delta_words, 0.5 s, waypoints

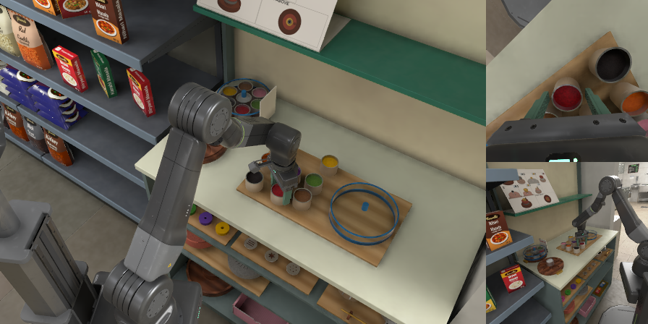R 108 1152 883, 0 100 0, -39 0 92, 70. Base. Camera 1200, 0 75 66, 100 0 0

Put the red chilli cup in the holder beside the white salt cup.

R right 0 close 19 B500500500
